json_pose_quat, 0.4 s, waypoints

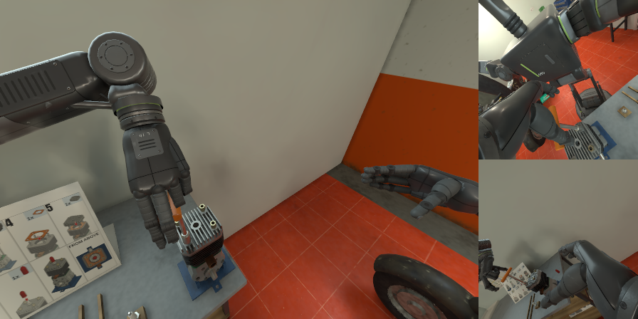R 279 -352 371, 1 98 -17, 100 -2 -6, 96, tips 15 -12 123, 21 106 124, 4 106 125, -13 107 122, -28 104 102. L 283 86 389, 0 0 -100, 95 31 1, 95, tips 15 8 124, 24 -102 125, 6 -101 125, -10 -41 66, -22 -39 59. Base. Camera 76 -14 640, 79 -12 -61, -15 -99 0
{"right": {"position": [0.279, -0.352, 0.371], "rotation": [0.467, -0.560, -0.523, -0.441], "gripper": 0.096, "thumb": [0.015, -0.012, 0.123], "index": [0.021, 0.106, 0.124], "middle": [0.004, 0.106, 0.125], "ring": [-0.013, 0.107, 0.122], "little": [-0.028, 0.104, 0.102]}, "left": {"position": [0.283, 0.086, 0.389], "rotation": [0.001, 0.588, 0.809, 0.003], "gripper": 0.095, "thumb": [0.015, 0.008, 0.124], "index": [0.024, -0.102, 0.125], "middle": [0.006, -0.101, 0.125], "ring": [-0.010, -0.041, 0.066], "little": [-0.022, -0.039, 0.059]}, "base": [0.000, 0.000, 0.000]}

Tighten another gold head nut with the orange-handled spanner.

{"right": {"position": [0.279, -0.354, 0.371], "rotation": [0.469, -0.558, -0.526, -0.439]}, "left": {"position": [0.287, 0.045, 0.389], "rotation": [-0.002, 0.592, 0.806, 0.001], "thumb": [0.015, 0.009, 0.124], "ring": [-0.010, -0.040, 0.065], "little": [-0.021, -0.040, 0.059]}, "base": [0.001, 0.000, -0.001]}
